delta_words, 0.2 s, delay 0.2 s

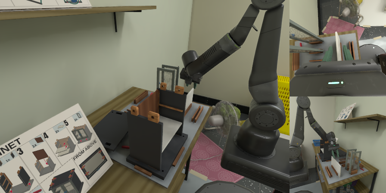R 267 427 917, 23 82 52, 84 10 -53, 34. Base. Camera 614, -1 48 88, 100 2 0

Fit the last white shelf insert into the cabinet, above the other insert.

R down 16 away 21 tipnear 3 ccw 1 tipright 5 B500500500
